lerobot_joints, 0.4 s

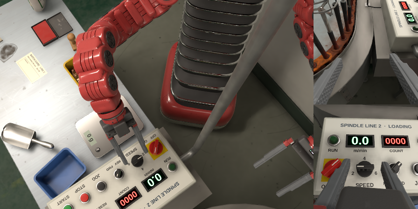R joints 7 13 22 23 74 -32 -34, 679 -224 300, 50 43 -75, 64 -77 0, 52. L joints 16 11 10 25 67 -31 149, 685 141 327, 57 -61 -56, -68 -73 10, 80. Torso joints 812. Camera 830 -138 1169, -33 -5 -94, -17 99 0
{"right_j1.pos": 6.8, "right_j2.pos": 12.9, "right_j3.pos": 22.2, "right_j4.pos": 22.8, "right_j5.pos": 73.6, "right_j6.pos": -32.4, "right_j7.pos": -33.9, "right_grip.pos": 66, "left_j1.pos": 15.6, "left_j2.pos": 11.1, "left_j3.pos": 9.8, "left_j4.pos": 25.3, "left_j5.pos": 67.3, "left_j6.pos": -31.1, "left_j7.pos": 148.8, "left_grip.pos": 100, "t1.pos": 811.8}

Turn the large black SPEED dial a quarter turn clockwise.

{"right_j1.pos": 5.8, "right_j2.pos": 13.3, "right_j3.pos": 21.1, "right_j4.pos": 21.0, "right_j5.pos": 72.2, "right_j6.pos": -32.6, "right_j7.pos": -42.7, "right_grip.pos": 66, "left_j1.pos": 15.6, "left_j2.pos": 11.1, "left_j3.pos": 9.8, "left_j4.pos": 25.3, "left_j5.pos": 67.3, "left_j6.pos": -31.1, "left_j7.pos": 148.8, "left_grip.pos": 100, "t1.pos": 811.7}
